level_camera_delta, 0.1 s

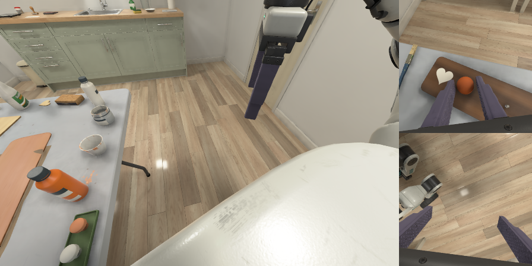R 134 189 291, 0 100 0, 29 0 96, 128. L -898 390 -170, -45 83 -34, -60 0 80, 42. Base. Camera 437, 0 75 66, 100 0 0

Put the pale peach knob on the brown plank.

R500500500 L500493500500502500500 B500500500
